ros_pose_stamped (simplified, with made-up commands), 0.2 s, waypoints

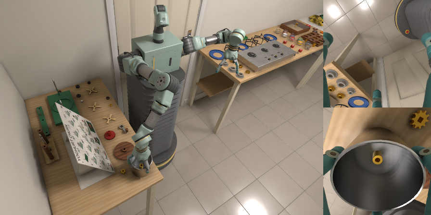R 494 -355 72, -1 0 -100, -100 -3 1, 113, tips 0 -63 147, 56 33 147, -56 33 147. L 241 442 286, 1 0 -100, 0 -100 0, 142, tips 0 82 147, 71 -41 147, -71 -41 147. Base. Camera 974 -607 1113, -55 40 -73, 52 85 7
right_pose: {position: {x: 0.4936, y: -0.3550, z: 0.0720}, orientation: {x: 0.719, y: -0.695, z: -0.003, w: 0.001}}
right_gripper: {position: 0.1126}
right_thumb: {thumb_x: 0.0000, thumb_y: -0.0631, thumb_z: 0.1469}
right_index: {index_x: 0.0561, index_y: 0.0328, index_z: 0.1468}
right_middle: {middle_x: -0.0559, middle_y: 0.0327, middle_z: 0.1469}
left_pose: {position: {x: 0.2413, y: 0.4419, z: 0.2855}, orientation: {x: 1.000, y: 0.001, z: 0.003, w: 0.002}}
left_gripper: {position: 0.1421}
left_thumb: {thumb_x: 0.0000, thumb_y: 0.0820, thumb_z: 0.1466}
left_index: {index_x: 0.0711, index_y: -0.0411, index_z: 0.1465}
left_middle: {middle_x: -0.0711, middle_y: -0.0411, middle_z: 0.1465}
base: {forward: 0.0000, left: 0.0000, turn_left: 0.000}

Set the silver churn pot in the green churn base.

right_pose: {position: {x: 0.4839, y: -0.3603, z: 0.1049}, orientation: {x: 0.678, y: -0.735, z: 0.001, w: -0.001}}
right_gripper: {position: 0.0977}
right_thumb: {thumb_x: 0.0000, thumb_y: -0.0266, thumb_z: 0.1429}
right_index: {index_x: 0.0087, index_y: 0.0052, index_z: 0.1368}
right_middle: {middle_x: -0.0084, middle_y: 0.0052, middle_z: 0.1369}
left_pose: {position: {x: 0.2412, y: 0.4421, z: 0.2856}, orientation: {x: 1.000, y: 0.001, z: 0.003, w: 0.001}}
base: {forward: 0.0002, left: -0.0001, turn_left: 0.000}
